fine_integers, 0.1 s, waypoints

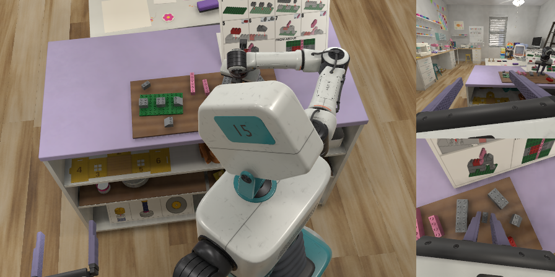R 430 -462 853, 13 -39 -91, -95 -31 0, 25. L 395 355 1065, 74 -67 -10, -65 -74 16, 128. Base. Camera -164 439 2182, 35 -40 -85, -77 -64 -1
42978,-46240,85287,23036,-16796,4960,2537,39495,35486,106490,18912,-5576,16140,12800,0,0,0

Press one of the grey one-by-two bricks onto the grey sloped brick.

43008,-46233,83619,23011,-16881,4901,2537,39436,35531,106528,18914,-5576,16138,12800,-3,3,3
